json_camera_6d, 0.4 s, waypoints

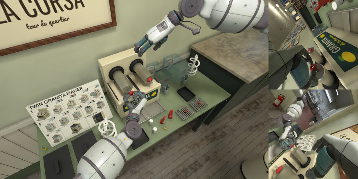R 70 -200 680, -29 33 90, -84 37 -40, 82, tips 21 7 153, 30 109 154, 6 109 154. L -20 18 794, -48 -67 57, -88 38 -29, 14, tips 24 -34 133, 26 -81 136, 8 -56 78. Base. Camera 869, -2 -66 -75
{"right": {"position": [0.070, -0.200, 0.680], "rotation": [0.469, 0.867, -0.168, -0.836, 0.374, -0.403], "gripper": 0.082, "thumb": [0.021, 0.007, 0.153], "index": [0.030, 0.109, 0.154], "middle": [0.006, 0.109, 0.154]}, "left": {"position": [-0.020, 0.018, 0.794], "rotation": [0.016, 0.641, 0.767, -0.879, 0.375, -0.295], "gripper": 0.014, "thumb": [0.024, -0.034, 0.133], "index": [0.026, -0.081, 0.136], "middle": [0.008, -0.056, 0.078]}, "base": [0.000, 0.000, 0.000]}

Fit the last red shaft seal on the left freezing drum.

{"right": {"position": [0.070, -0.200, 0.679], "rotation": [0.469, 0.867, -0.168, -0.835, 0.374, -0.403], "gripper": 0.083, "thumb": [0.022, 0.007, 0.153], "index": [0.030, 0.109, 0.154], "middle": [0.006, 0.109, 0.154]}, "left": {"position": [-0.026, 0.008, 0.800], "rotation": [0.017, 0.641, 0.767, -0.883, 0.370, -0.290], "gripper": 0.000, "thumb": [0.024, -0.037, 0.132], "index": [0.026, -0.076, 0.134], "middle": [0.008, -0.055, 0.079]}, "base": [0.000, 0.000, 0.000]}
